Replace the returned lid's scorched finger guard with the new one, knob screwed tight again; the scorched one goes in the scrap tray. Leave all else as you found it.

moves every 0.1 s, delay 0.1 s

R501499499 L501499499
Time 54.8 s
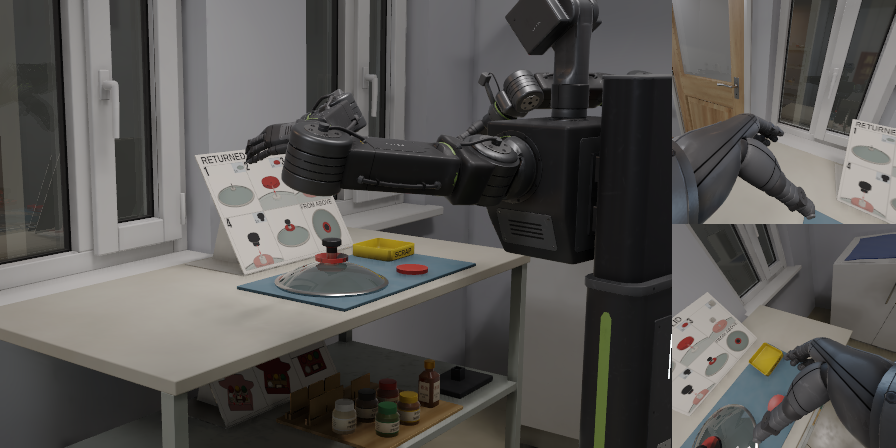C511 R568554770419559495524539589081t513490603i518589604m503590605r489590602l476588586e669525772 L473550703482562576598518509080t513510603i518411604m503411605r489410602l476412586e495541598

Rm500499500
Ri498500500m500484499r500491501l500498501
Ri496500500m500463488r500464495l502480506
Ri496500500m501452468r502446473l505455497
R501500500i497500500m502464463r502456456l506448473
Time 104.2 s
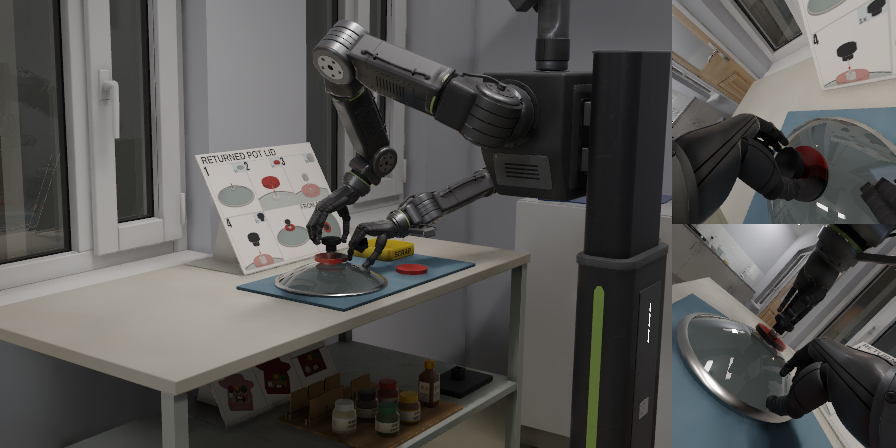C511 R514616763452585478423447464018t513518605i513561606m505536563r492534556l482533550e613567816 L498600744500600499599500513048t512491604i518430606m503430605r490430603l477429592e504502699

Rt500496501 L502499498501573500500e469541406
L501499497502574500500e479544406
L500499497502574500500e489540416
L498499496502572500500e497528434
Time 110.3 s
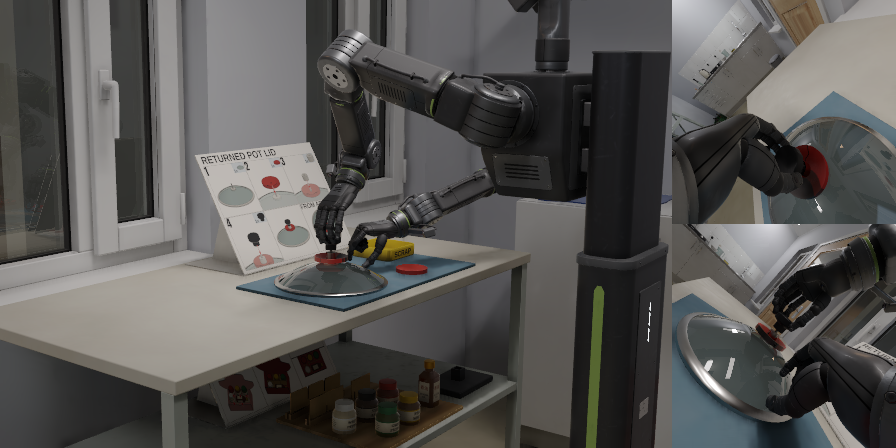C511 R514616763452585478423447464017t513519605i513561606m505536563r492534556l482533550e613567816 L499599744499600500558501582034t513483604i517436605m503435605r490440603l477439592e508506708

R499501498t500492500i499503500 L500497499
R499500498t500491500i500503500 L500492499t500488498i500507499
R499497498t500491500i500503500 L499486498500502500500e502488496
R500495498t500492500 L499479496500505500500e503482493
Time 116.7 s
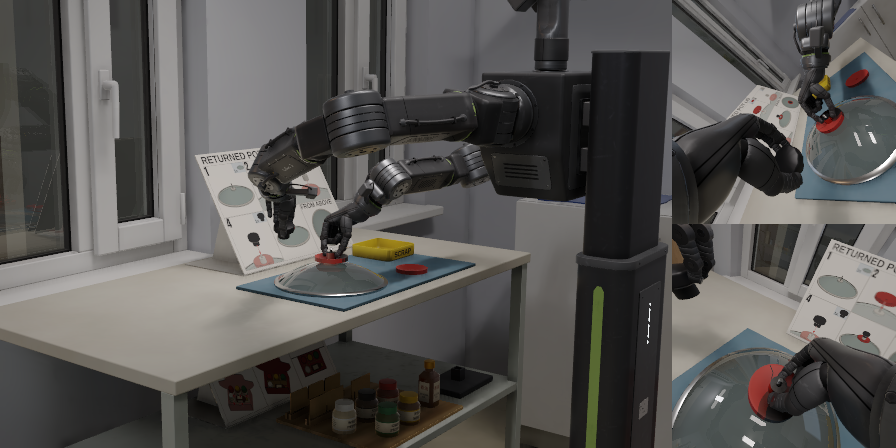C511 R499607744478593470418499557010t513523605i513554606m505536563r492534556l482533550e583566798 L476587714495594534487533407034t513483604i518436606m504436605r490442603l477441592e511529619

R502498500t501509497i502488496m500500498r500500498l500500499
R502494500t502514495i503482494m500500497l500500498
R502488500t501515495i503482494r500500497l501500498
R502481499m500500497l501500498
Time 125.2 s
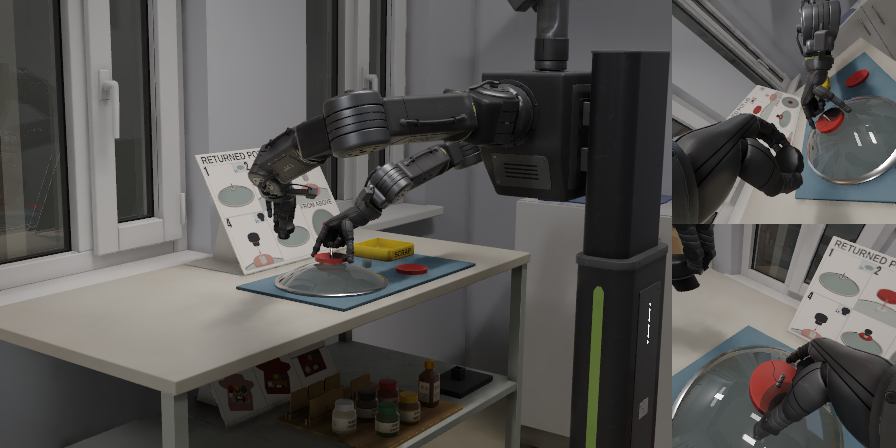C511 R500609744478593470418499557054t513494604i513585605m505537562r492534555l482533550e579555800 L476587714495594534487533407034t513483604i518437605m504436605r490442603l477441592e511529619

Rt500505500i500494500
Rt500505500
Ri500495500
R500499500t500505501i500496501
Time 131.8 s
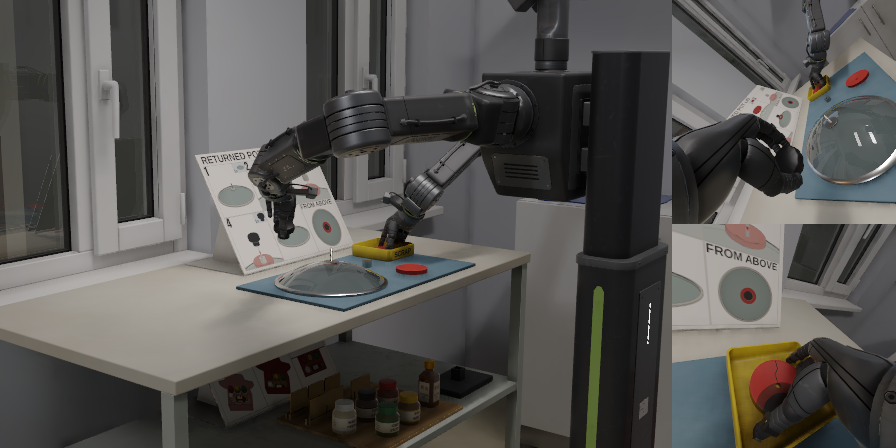C511 R531620815463593497487498599059t513490603i513587605m505537558r492535551l482534547e606539823 L476587714495594534487533407034t513483604i518437606m503436605r490442603l477441592e511529619

Rm500499503r500500504l500500501
Rt500501500i500501500r500500502
Rm500500501l500500501
Rl501499502
R501498500
R501493500
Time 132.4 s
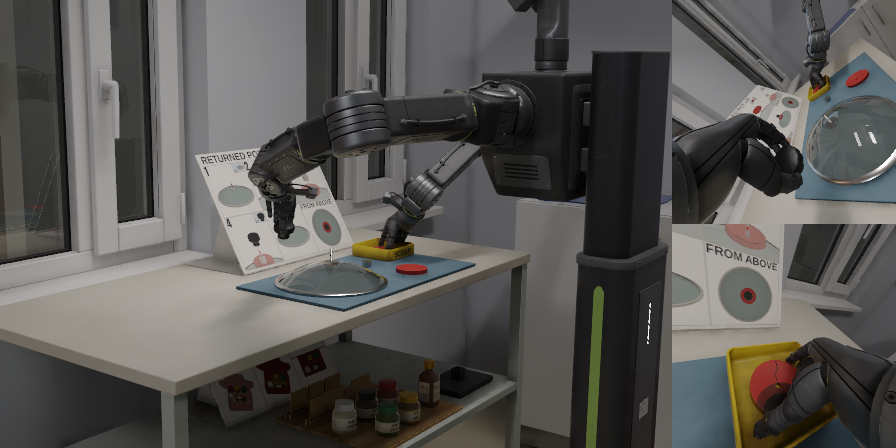C511 R531620815463593497487498599057t513492604i513586605m505537562r492534555l482533549e606539823 L476587714495594534487533407034t513483604i518437606m503436605r490442603l477441592e511529619

R501487499
R502477498500499500500
R503471496500496500500e507483504
R504472490500490499500e509479505
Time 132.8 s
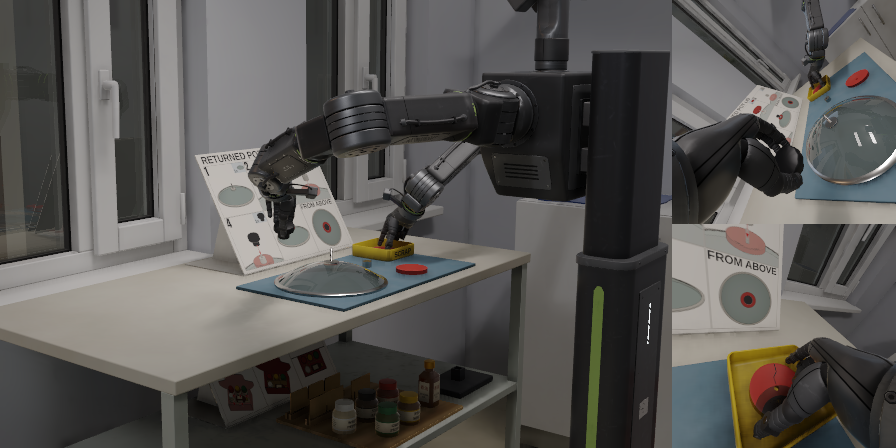C511 R531617815463593497487498599057t513492604i513586605m505537562r492534555l482533550e606538824 L476587714495594534487533407034t513483604i518437606m503436605r490442603l477441592e511529619

R506479483500484498500
R507487478501479497500
R509493475501476497500
R509496473501475497500
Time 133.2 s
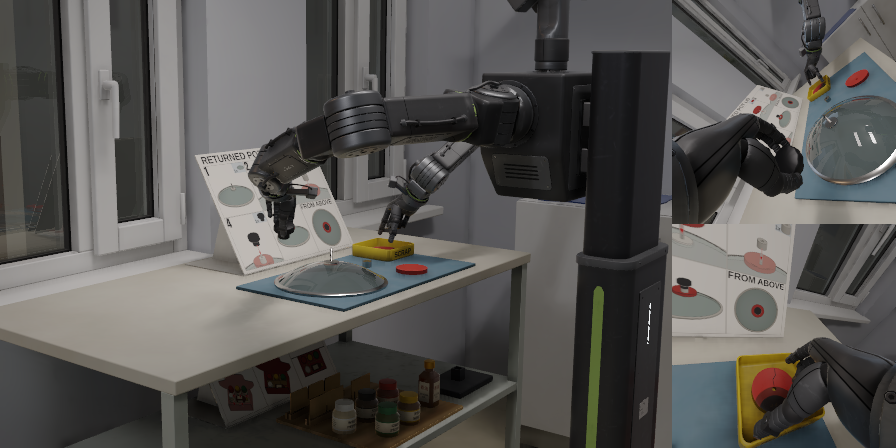C511 R532610810466594492471498596057t513492604i513586605m505537562r492534555l482533550e610532826 L476587714495594534487533407034t513483604i518437606m503436605r490442603l477441592e511530619

R510498471501475497500e513503503
R511499466501476497500
R513501459501478498500
R516504448500483498500
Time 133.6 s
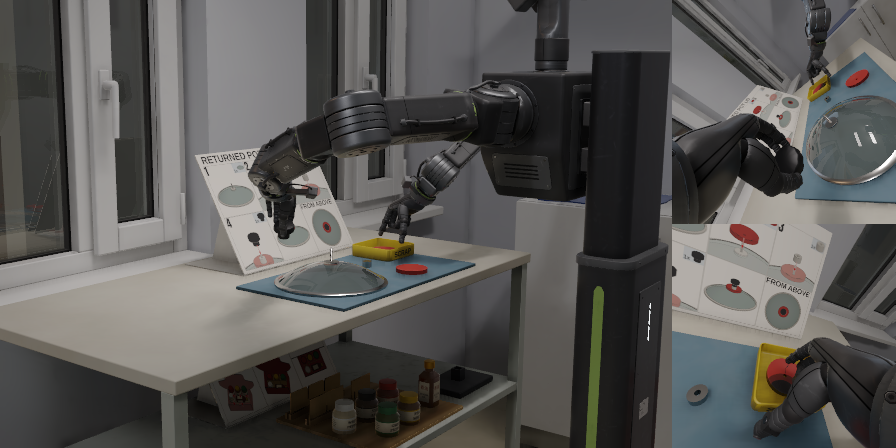C511 R535609800472595485447498585057t513492604i513586605m505537562r492534555l482533550e614532827 L476587714495594534487533407034t513483604i518437606m503436605r490442603l477441592e511529619

R519507440500488499500e483514494
R520508436e474519490
R519508439e470520488
R515507451
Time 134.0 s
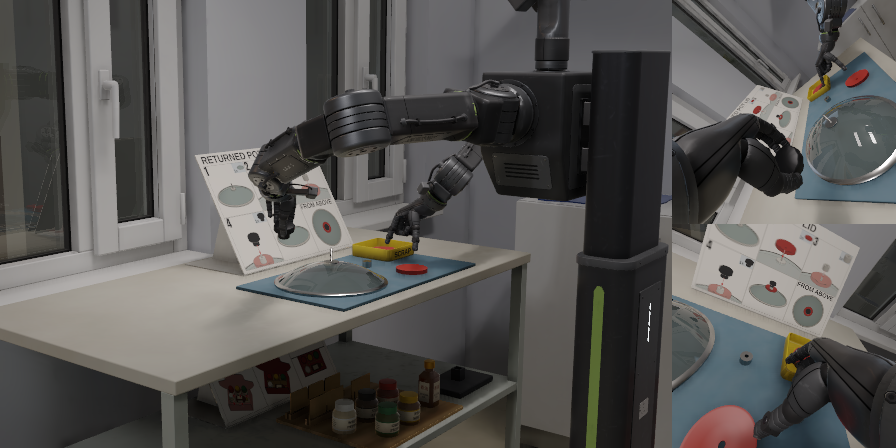C511 R540611785476595482437498577057t513492604i513586605m505537562r492534555l482533550e610536825 L476587714495594534487533407034t513483604i518437606m503436605r490442603l477441592e511529619

R511505465
R507503479
hold
R503500496
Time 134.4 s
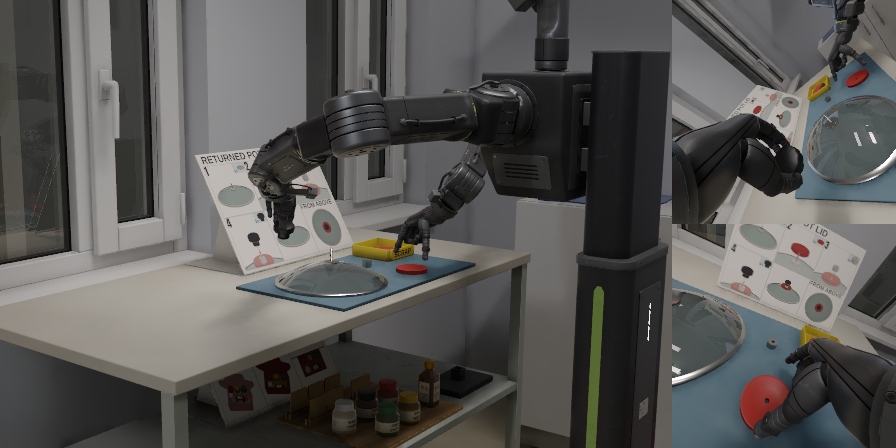C511 R544613772476595482436498577057t513492604i513586605m505537562r492534555l482533550e603541822 L476587714495594534487533407034t513483604i518437606m503436605r490442603l477441592e511529619

hold
hold
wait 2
R502504500t500498500i500502499
R502509499500499500500
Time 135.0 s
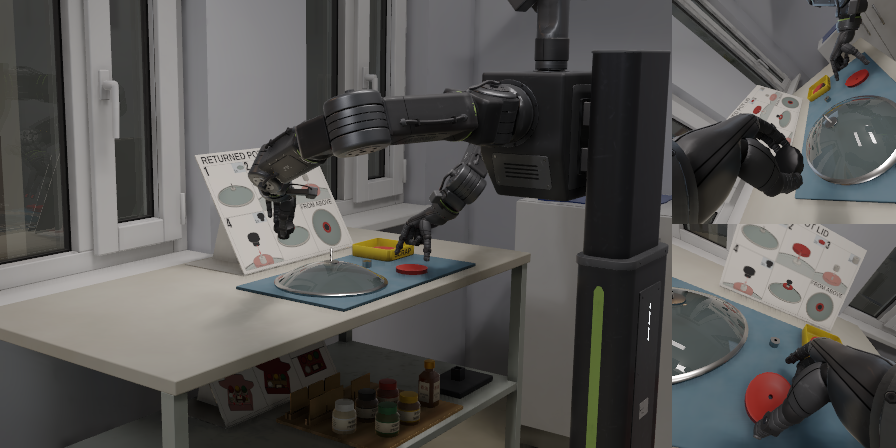C511 R545613771476595482436499577057t513492604i513586605m505537562r492534555l482533550e602541822 L476587714495594534487533407034t513483604i518437606m503436605r490442603l477441592e511529619

R503515499
R503518499
R502518499e497510497
R502515499
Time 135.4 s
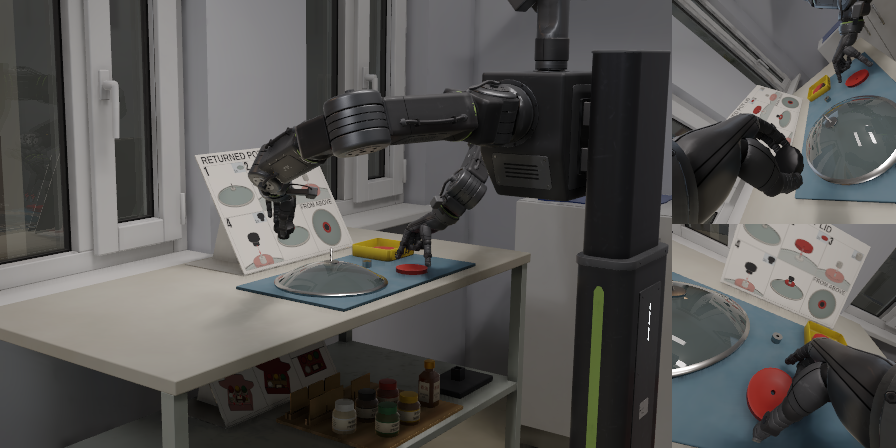C511 R545617771476595481435499576058t513490603i513585605m505537562r492534555l482533550e602544821 L476587714495594534487533407034t513483604i518437606m503436605r490442603l477441592e511529619

R501510500
hold
hold
hold
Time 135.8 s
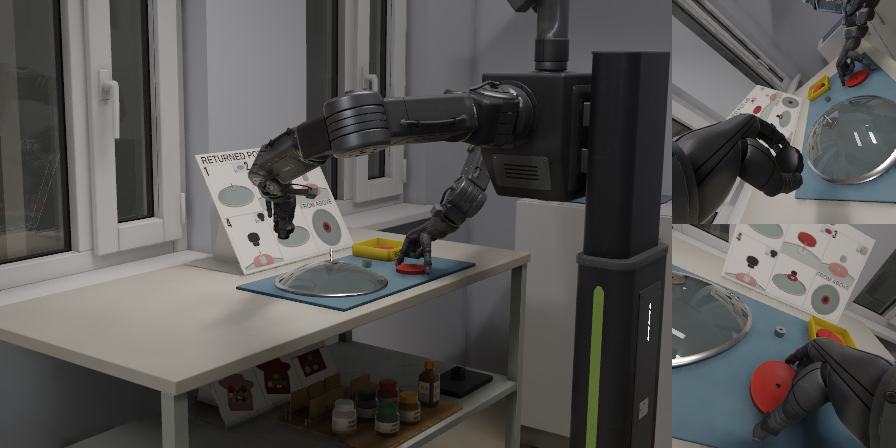C511 R545621770476595481435499576058t513490603i513585605m505537562r492534555l482533550e602546820 L476587714495594534487533407034t513483604i518437606m503436605r490442603l477441592e511530619

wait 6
Lt499486497m501506498
hold
hold
hold
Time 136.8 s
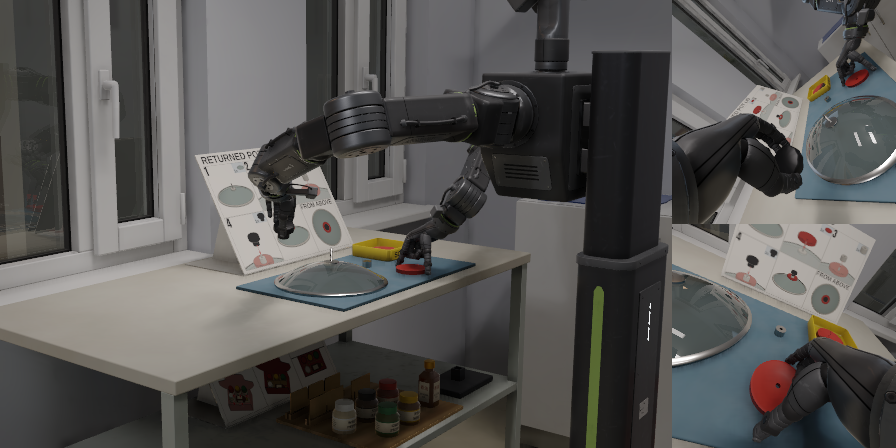C511 R545621770476595481435499576058t513490603i513585605m505537562r492534555l482533550e602546820 L476587714495594534487533407034t512483604i518437606m503436605r490442603l477441592e511530619

Rt500509501i500496500
Ri500496500 Lt502487498
Ri500497500
Rt500505500i500505499
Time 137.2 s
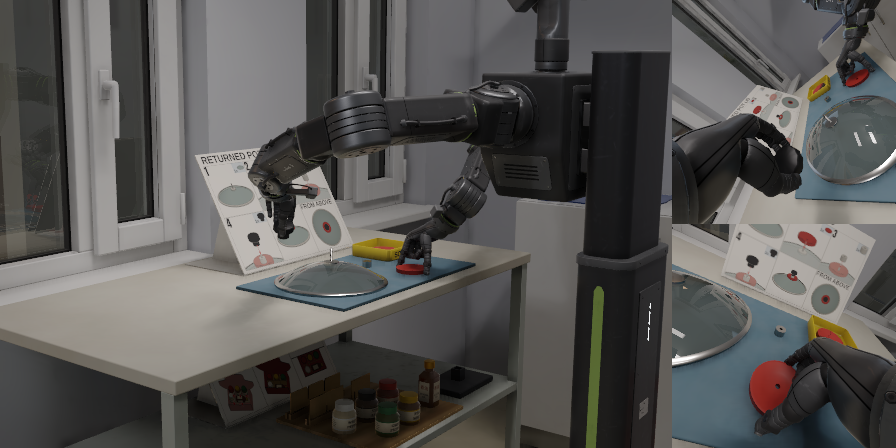C511 R545621770476595481435499576049t513497605i513580607m505537562r492534555l482533550e602546820 L476587714495594534487533407034t511483604i518437606m504436605r490442603l477441592e511530619

Rt500507501i500499500m500500499
Rt500515501i500489501m500500497r500500498l500500498
Rt500521501i500479502
Rm500500497r500500497l501500498
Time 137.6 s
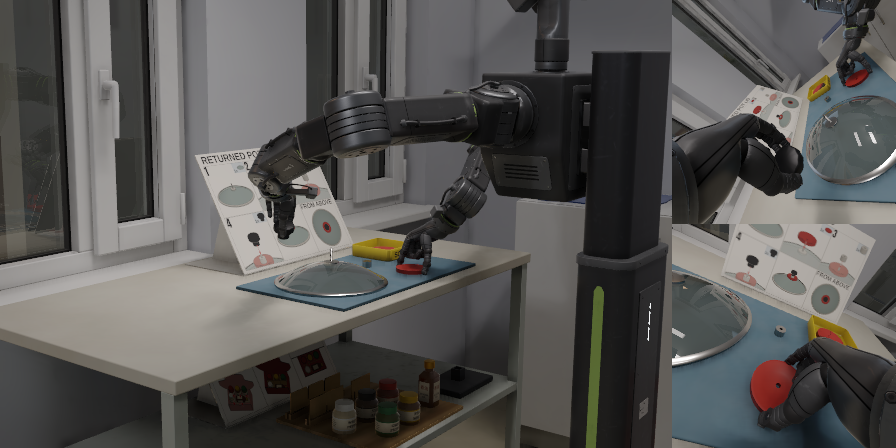C511 R545621770476595481435499576044t513501605i513579606m505537561r492534554l482533549e602546820 L476587714495594534487533407034t512483605i518437606m504436605r490442603l477441592e511530619

Rt501522499i501480500m500500497l501500498
R501499500t501521499r500500498
R501494500m500500497r500500498l500500498
R501486500r500500498l500500498
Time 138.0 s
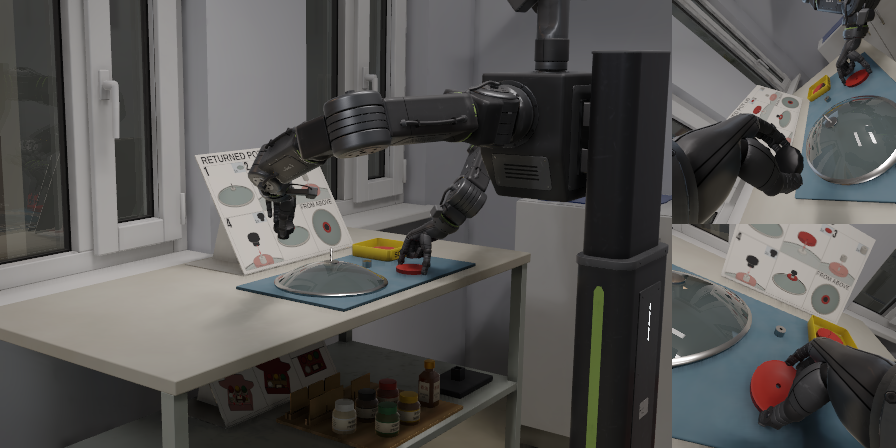C511 R545621770476595481435499576043t513502605i513579606m505537557r492534552l483533547e602546820 L476587714495594534487533407034t512483605i518437606m504436605r490442603l477441592e511530619

R498473498e498482503
R492461495500499500500m500500498r500500498l500501498e494475502
R478453487500496500500e483469497
R463451479500493500500e468460488
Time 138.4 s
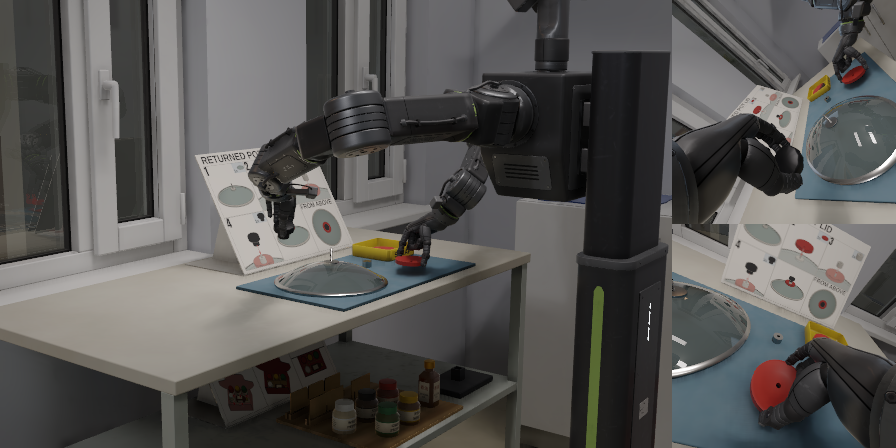C511 R544615770476595481435499576043t513502605i513579606m505537555r492534550l482533545e601542821 L476587714495594534487533407034t512483605i518437606m504436605r490442603l477441592e511530619

R451454472500490500500m500501498r500501498l500501499e457456480
R443459467500489500500e454461472
R441468465500489500500e456472469
R440478465500490500500e459483468
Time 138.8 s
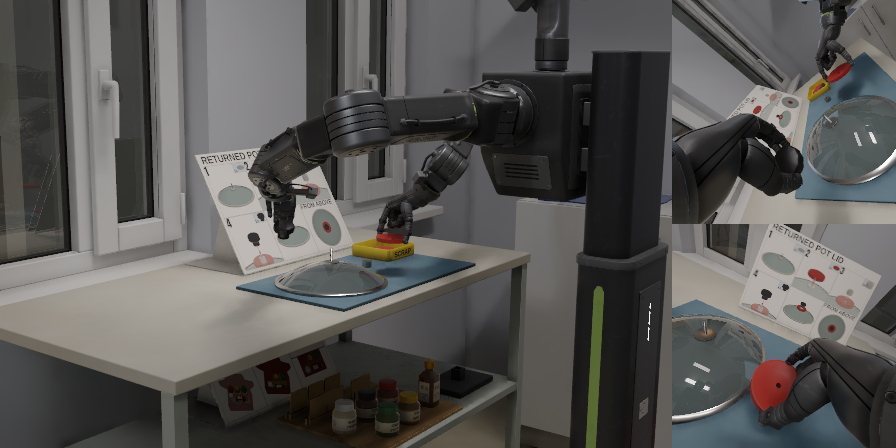C511 R531601763478595480429499570043t513502605i513579606m505538553r492534548l482534543e590530816 L476587714495594534487533407034t512483605i518437606m504436605r490442603l477441592e511529619

R441488465500490501500r499501499l500501500e463501468
R442496466500491501500e465509467
R447501469499491501500e470514468
R453505473499493501500e473512469
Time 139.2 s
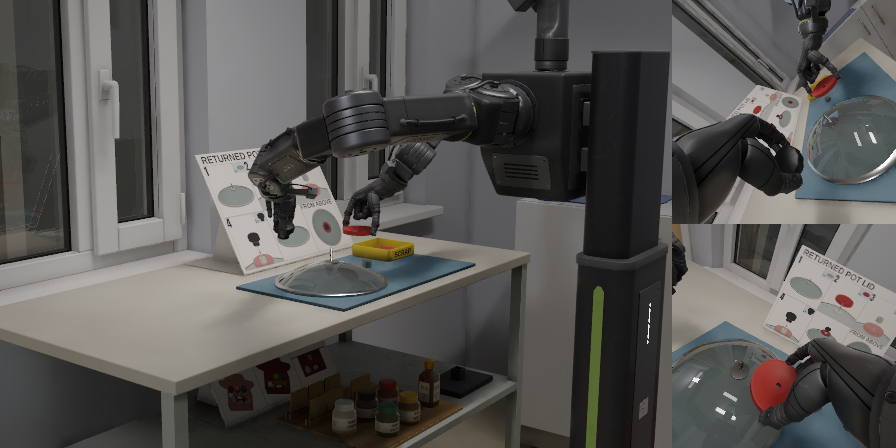C511 R512596752481596478422499562043t513502605i513579606m505538553r491535547l482535543e578527806 L476587714495594534487533407034t512483605i518437606m504436605r490442603l477441592e511529619

R468509481499495501500 Lt502486497
R482512489
R493510496
hold
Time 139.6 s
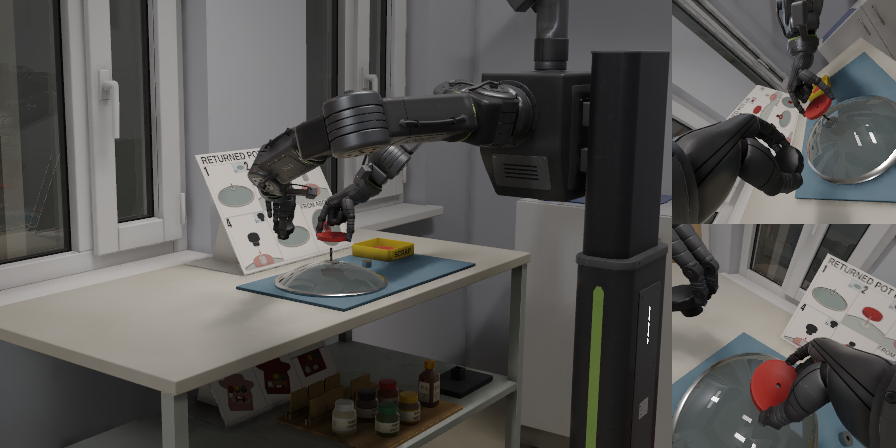C511 R500598744483595476418500557043t513502605i513579606m505538552r491535547l482535543e571531798 L476587714495594534487533407034t513483605i518437606m504436605r490442603l477441592e511529619

R501503500
hold
hold
hold
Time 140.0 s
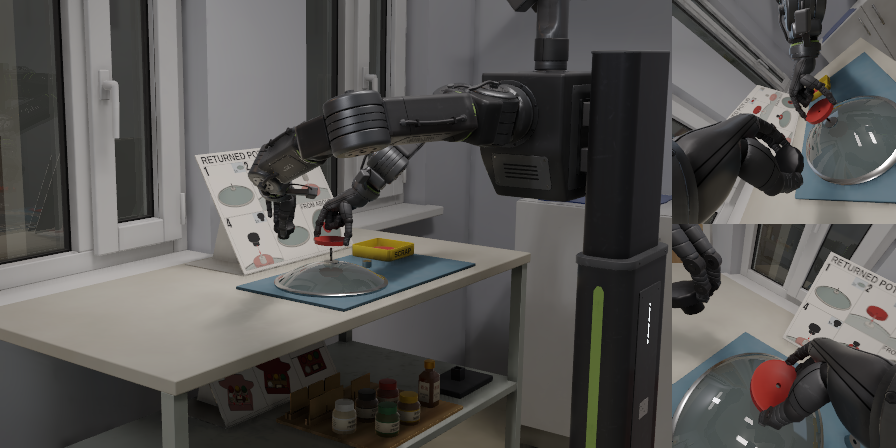C511 R499600744482595475418499557043t513502605i513579606m505538552r491535547l482535543e571532798 L476587714495594534487533407034t513483604i518437606m504436605r490442603l477441592e511529619

hold
R501500500
R501501500
R501502500
R502502500
R502503500
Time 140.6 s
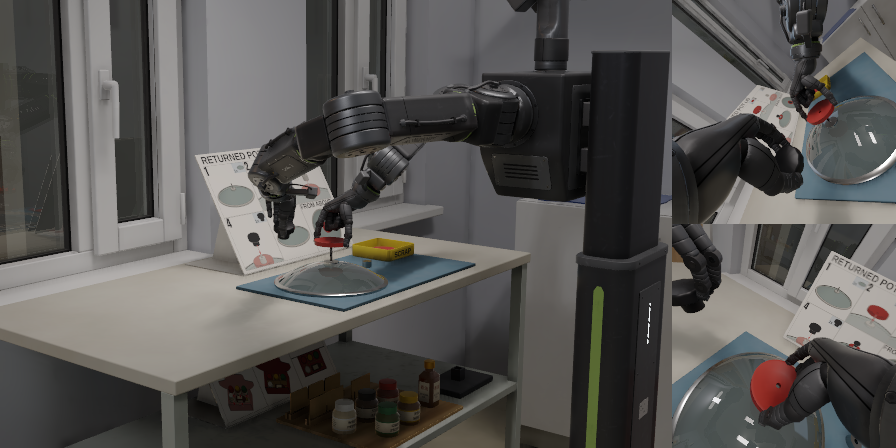C511 R499600744482595475418499557043t513502605i513579606m505538552r491535547l482535543e571533797 L476587714495594534487533407034t513483604i518437606m504436605r490442603l477441592e511529619

R501504500
R501504501
R501504500
R501503500
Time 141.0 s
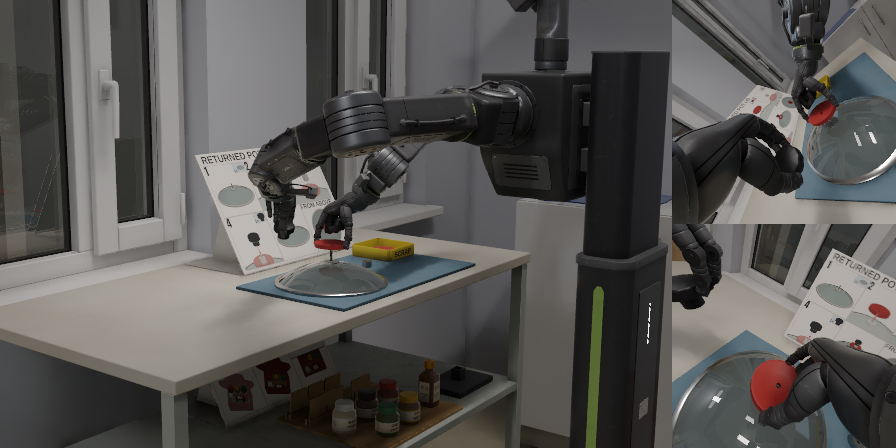C511 R499602744482595475418499557043t513502605i513579606m505538552r491535547l482535543e571534797 L476587714495594534487533407034t513483604i518437606m504436605r490442603l477441592e511529619

hold
Lt500486497
hold
hold
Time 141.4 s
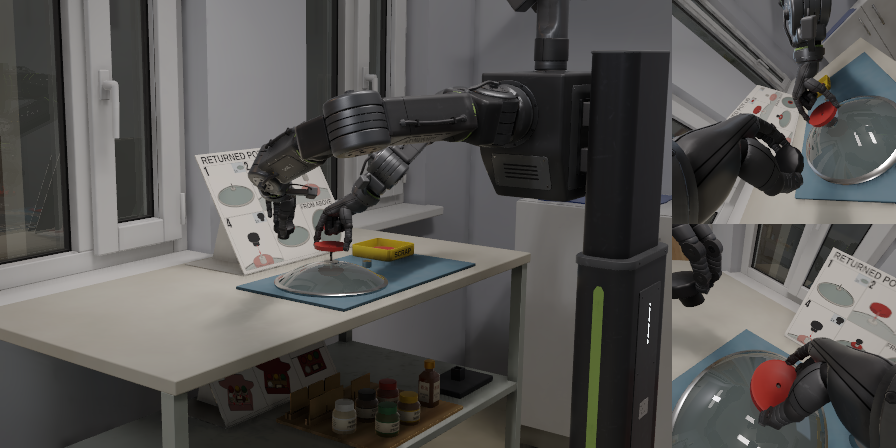C511 R499602744482595475418499557043t513502605i513579606m505538552r491535547l482535543e571534797 L476587714495594534487533407034t513483604i518437606m504436605r490442603l477441592e511529619

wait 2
R502503501
R502508501
R502513501
R502515500
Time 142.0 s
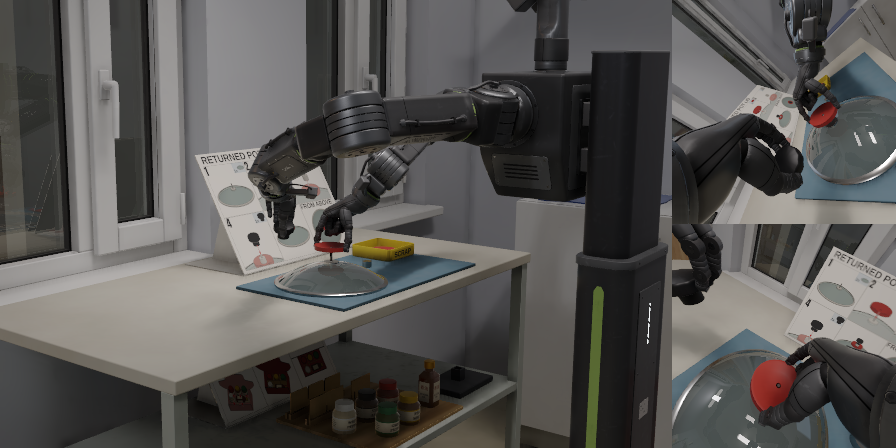C511 R499603744482595475418499557043t513502605i513579606m505538552r491535547l482535543e571535797 L476587714495594534487533407034t513483604i518437606m504436605r490442603l477441592e511529619

R501514500e498508496
R501512500
R501507500
hold
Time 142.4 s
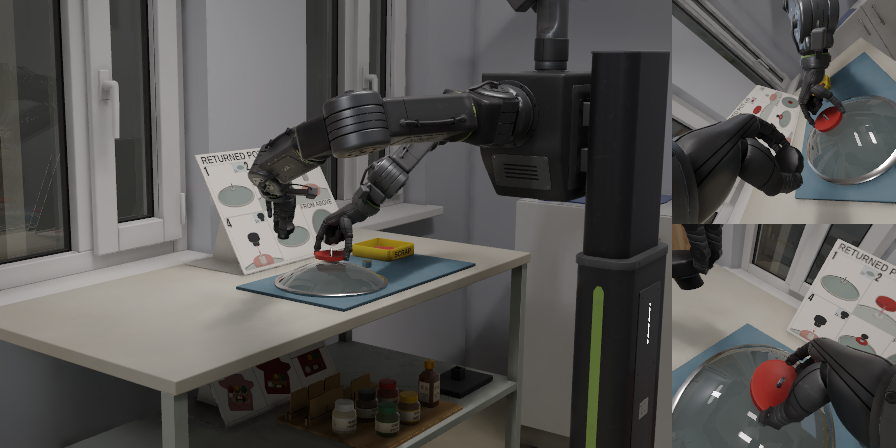C511 R499608744482595475418499557043t513502605i513579606m505538552r491535547l482535543e571538796 L476587714495594534487533407034t513483604i518437606m504436605r490442603l477441592e511530619

hold
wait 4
Rt501510500i500490501
Rt500499500i500499500
Ri500501500
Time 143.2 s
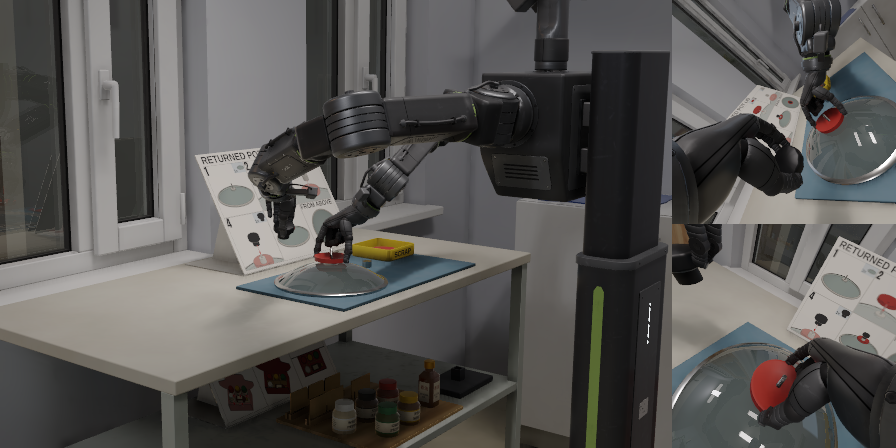C511 R499609744482595475418499557044t513502605i513579606m505538552r491535547l482535543e570538796 L476587714495594534487533407034t513483604i518437606m504436605r490442603l477441592e511530619

Rt500499500i500502500
Rt500499500i500502500
Rt500498501i500502500
Rt500498501
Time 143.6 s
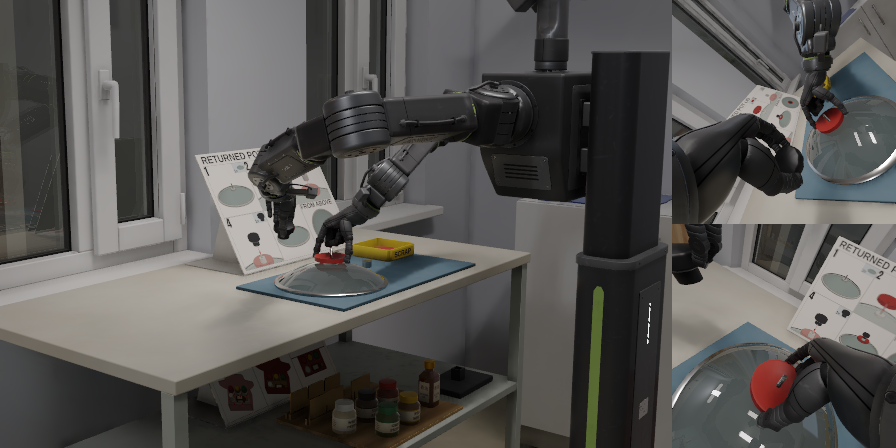C511 R499609744482595475418499557048t513499605i513582606m505538552r491535547l482535543e570538796 L476587714495594534487533407034t513483604i518437606m504436605r490442603l477441592e511530619

Rt500497500i500501500m500499502r500500501l500500501
Rt500497499i500501500m500499506r500498503l500498504
Rt500496499m500498506r500499505l500499503 Lm500505499
R501496500i500501499m500499506l501498505
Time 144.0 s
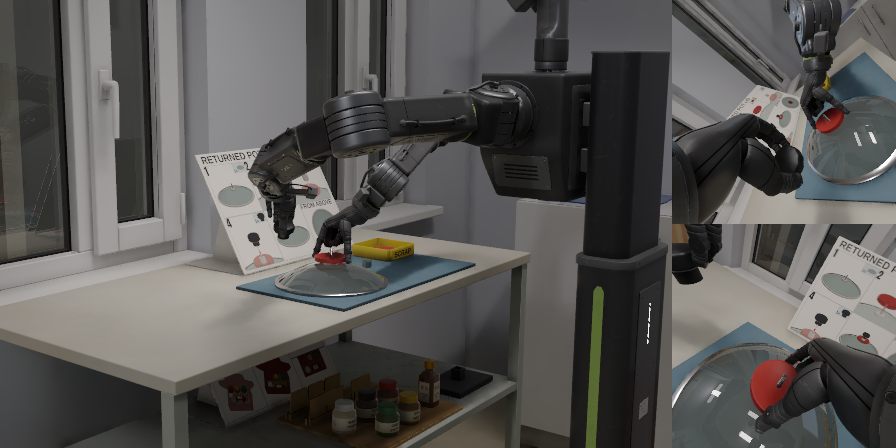C511 R499609744482595475418499557052t513496605i513584606m505537556r491534549l482534545e570538796 L476587714495594534487533407034t513483604i518437606m504436605r490442603l477441592e511530619

R501491500m500500504r500500502
R503483503m500501503r500500502
R505475507500502501500i500503499
R512474520500507501500m500500501r500500502l500500501e510482515
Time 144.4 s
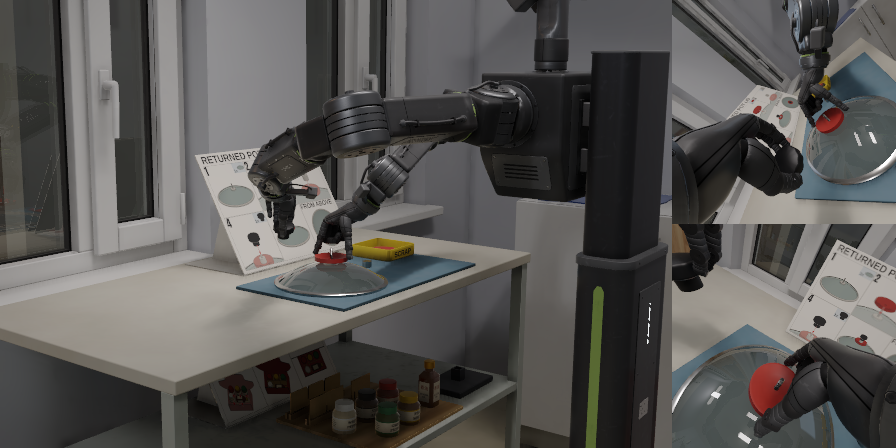C511 R500606744482595476418499557053t513493604i513581606m505536561r491534553l482533549e571537797 L476587714495594534487533407034t513483604i518437606m503436605r490442603l477441592e511530619

R521479536499513502500m500500501r500500502e520484526
R529488553498518502500l500500501e528490532
R534496563498521502500
R536504566498520502500r500500501
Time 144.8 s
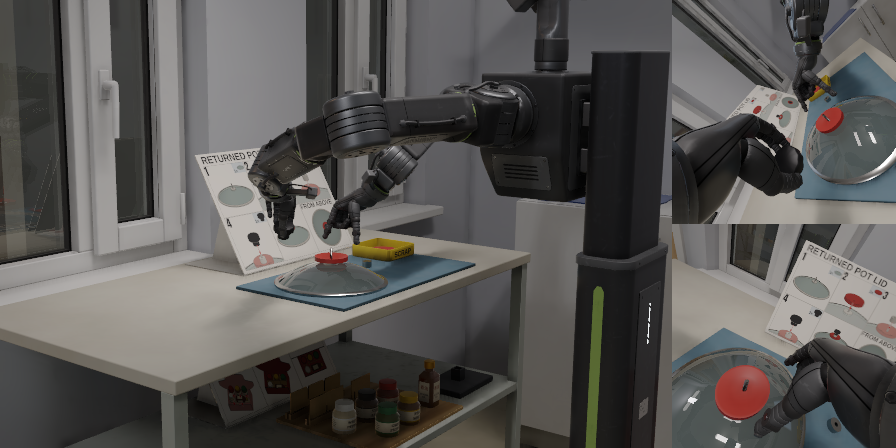C511 R505600755477595477426498567054t513493604i513582606m505537562r491534555l482533550e576532803 L476587714495594534487533407034t513483604i518437606m503436605r490442603l477441592e511530619

R536514565498517501500e542508534
R533524560499513501500e541511530
R528531551e534513522
R522531540500504500500
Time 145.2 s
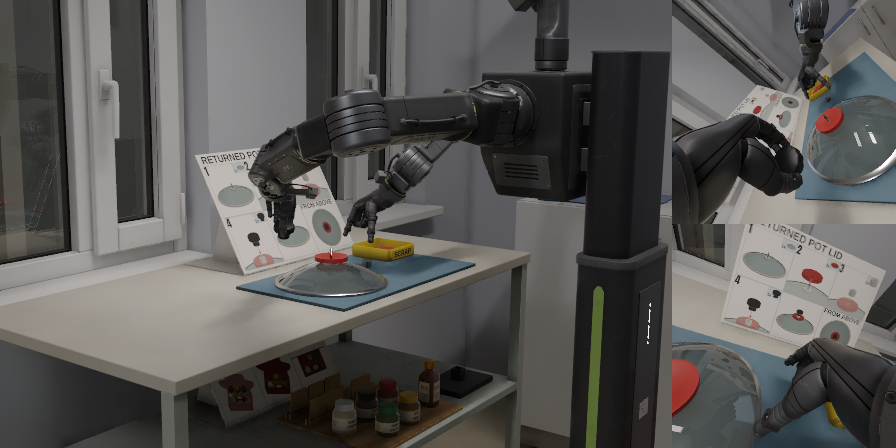C511 R515604775471594480439498579054t513493604i513583606m505537562r491534555l482533550e589534815 L476587714495594534487533407034t513483604i518437606m503436605r490442603l477441592e511529619

R517525528
R511517518
hold
hold
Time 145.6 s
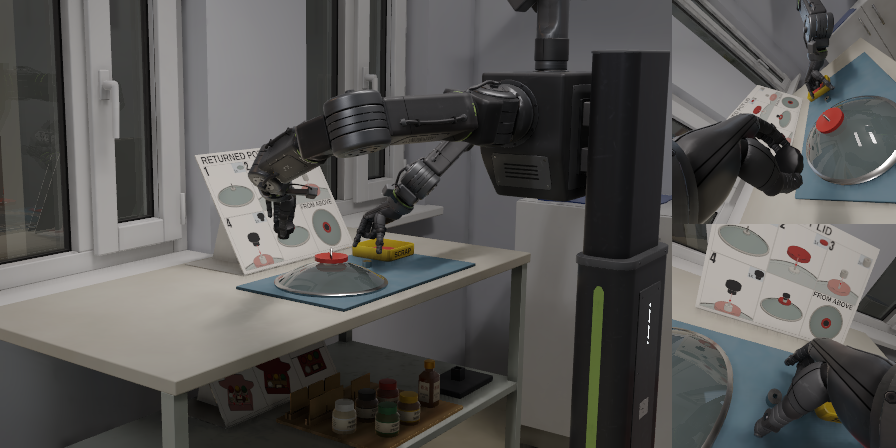C511 R520612784471594480441499581054t513493604i513583606m505537562r491534556l482533550e596538819 L476587714495594534487533407034t513483604i518437606m503436605r490442603l477441592e511529619

hold
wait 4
R501501500t500506500i500497500
R501503500t500511500i500491500
R502505500t500511500i500491500
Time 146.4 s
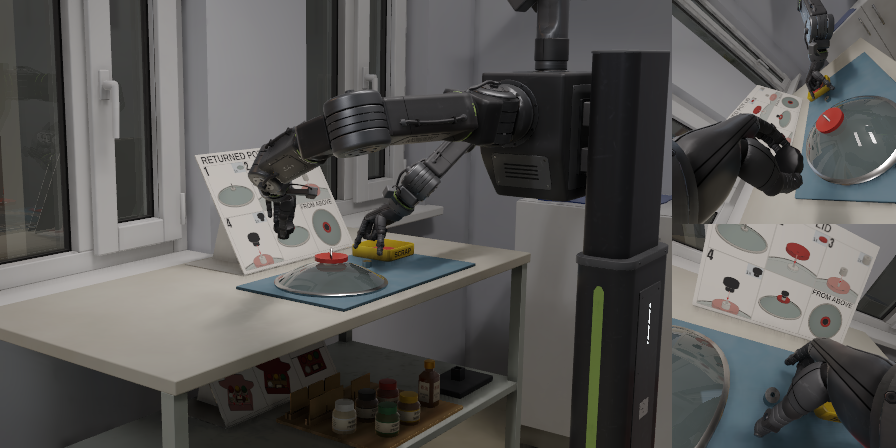C511 R520613785471594481441499581052t513495605i513582606m505537562r491534556l482533550e597538819 L476587714495594534487533407034t513483604i518437606m503436605r490442603l477441592e511529619

R502506500t500510500i500495499
R502506499t500511500i500494499
R502506499t500510500i500492499
R501506500t500502500i500491500
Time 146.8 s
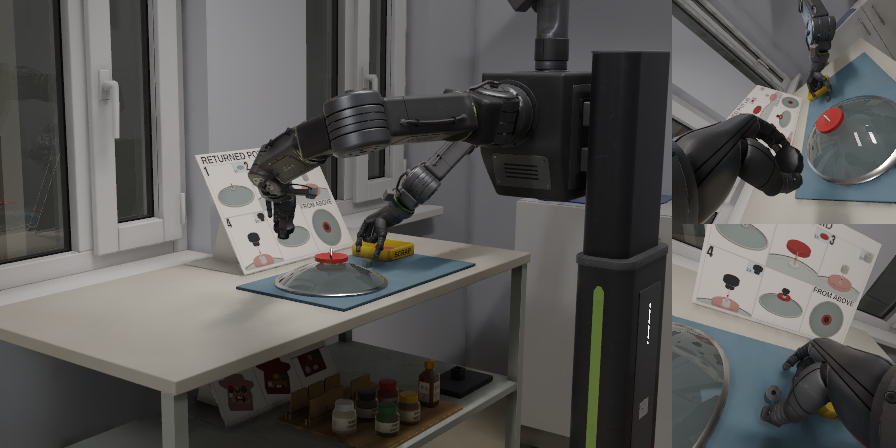C511 R520615785471594481441499581034t513508605i513573606m505537562r491534556l482533550e597540819 L476587714495594534487533407034t513483604i518437606m503436605r490442603l477441592e511529619

R501505500t500502500i500496500
R501505500t500498500i500499500
R501505500t500505499i500495499m500500499r500500499
R502505500t500501500i500498500m500500501r501500500
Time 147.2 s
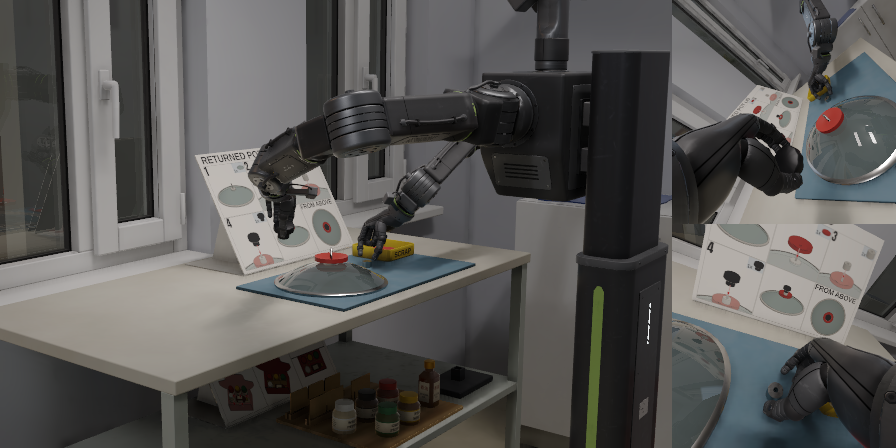C511 R520617784471594480441499581026t513512605i513565606m505537562r491534556l482533550e596541819 L476587714495594534487533407034t513483604i518437606m503436605r490442603l477441592e511529619

R502505500t500504499i500495499m500500499r501500500
R502504500t500501500i500501500m500500501r500500501
R501504501
R501504501t500499500r499500500
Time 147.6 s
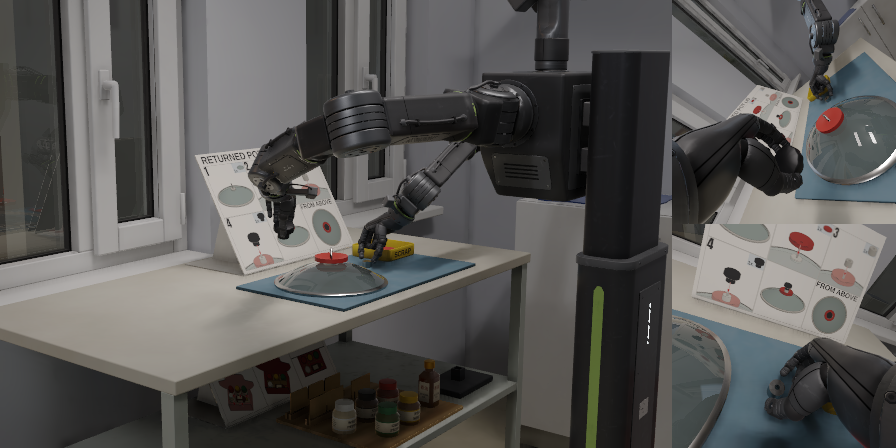C511 R520618784471594481441499581021t513516604i513562605m505536562r492534556l482533550e596542819 L476587714495594534487533407034t513483604i518437606m503436605r490442603l477441592e511529619

R501505500e497501498
R501504500
R501503500
R501502500
